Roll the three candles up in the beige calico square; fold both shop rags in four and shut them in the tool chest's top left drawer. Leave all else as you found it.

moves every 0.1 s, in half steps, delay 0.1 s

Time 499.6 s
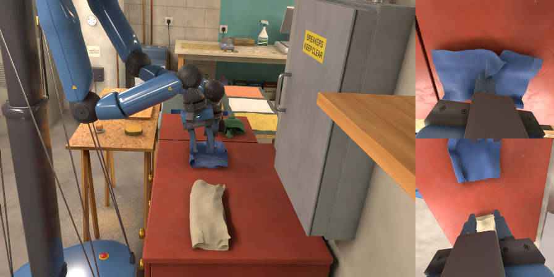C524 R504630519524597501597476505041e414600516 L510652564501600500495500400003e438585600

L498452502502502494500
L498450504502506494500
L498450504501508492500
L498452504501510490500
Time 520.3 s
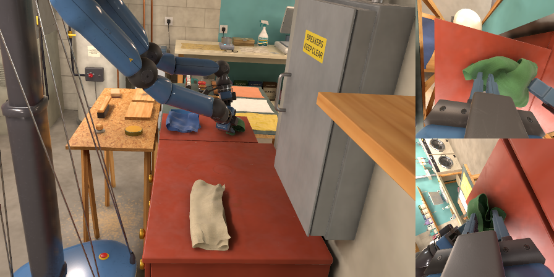C524 R534649621536556574476583449035e451578544 L532654648522594475505474404012e444583639

hold
R500498498
R500496496
R500494494
R500492494502500500500
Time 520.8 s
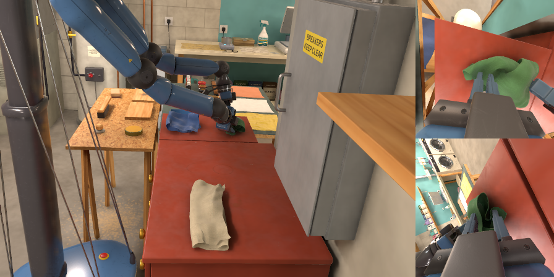C524 R534649621536556574476583449035e451579544 L532655648522594476505474404012e444583639

R496490496
R494488502502498500500
R495488510502498498500
R495490516502498498500
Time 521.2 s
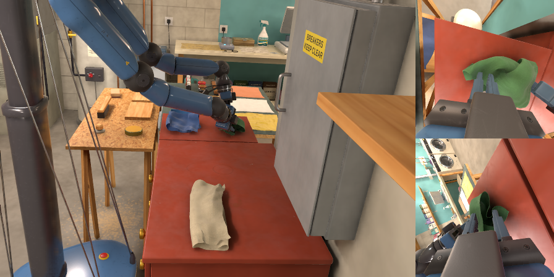C524 R534647621536555575476583450035e448581542 L532654648522594476505474404012e444583639

R495494520502498500500
R498498522502498500500
R499500520502498500500
R501498516
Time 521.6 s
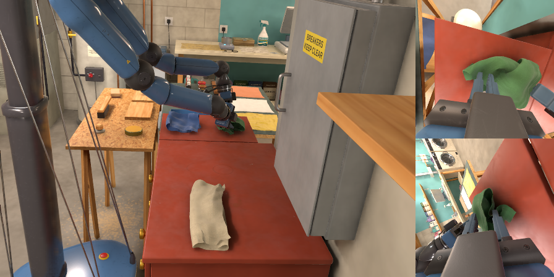C524 R533646625535554577477584451035e449580544 L532654648522594476505474404012e444583639

R501498510
R499498508502498498500
hold
R500500500500500500500
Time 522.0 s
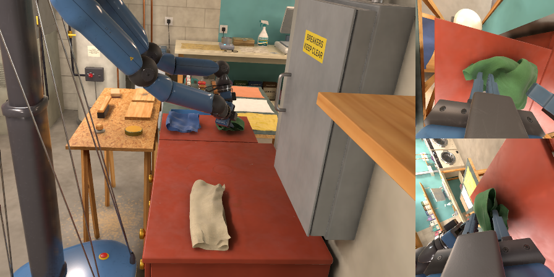C524 R533646627534553577479585451035e451577546 L532654648522594476505474404012e444583639

hold
hold
hold
R500500502
R502502502
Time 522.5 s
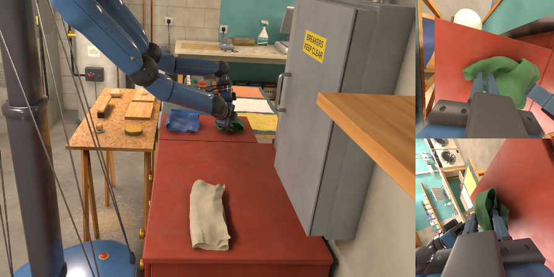C524 R533646627534553577479585451035e452577546 L532654648522594476505474404012e444583639

R504502504498502500500
R506502504
R504502504498502502500
R504502502
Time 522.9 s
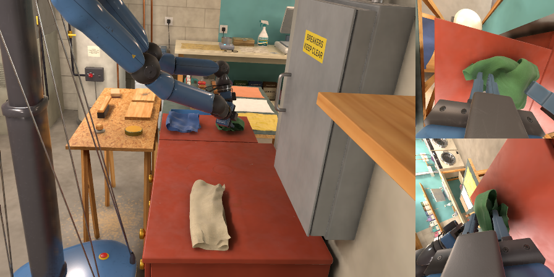C524 R534646628535554577478584451035e453575548 L532654648522594476505474404012e444583639

hold
hold
R500500500500500500497
hold
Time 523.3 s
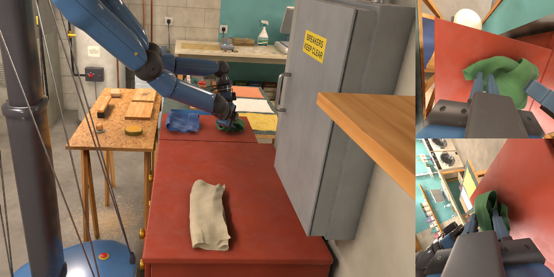C524 R535647628535554576477584451035e455573549 L532654648522594476505474404012e444583639

R500498500
R500498500500500500509
hold
hold
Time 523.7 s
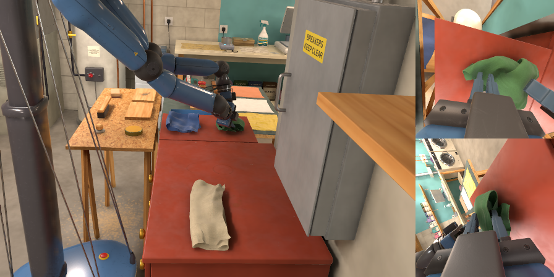C524 R535646628535554576477584451032e455573549 L532654648522594476505474404012e444583639

hold
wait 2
R498500500500500500490
R498500500500500500490
R500500500500500500490
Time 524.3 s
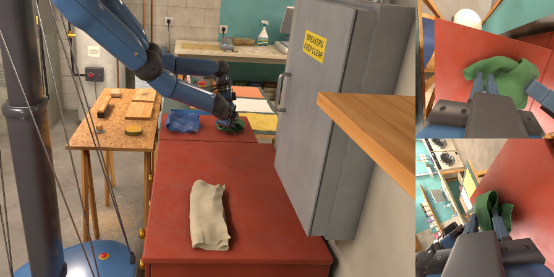C524 R535646628535554576477584451034e455574549 L532654648522594476505474404012e444583639

hold
R500500500500500500490
R500498500500500500490
R500498500500500500490
